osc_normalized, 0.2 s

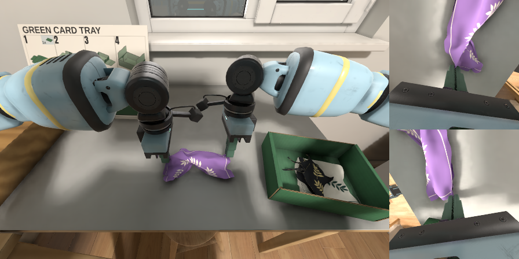R 487 -99 807, -24 3 -97, 97 0 -24, 1. L 469 79 806, -2 0 -100, -100 0 2, 2. Base. Head 0 46. Camera 242 0 1148, 70 0 -72, 0 -100 0

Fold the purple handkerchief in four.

[0.008, -0.034, -0.001, -0.027, -0.062, 0.013, 0.99, 0.019, 0.035, 0.003, 0.000, 0.000, 0.000, 0.93, 0.000, 0.000, 0.000, 0.000, 0.000]
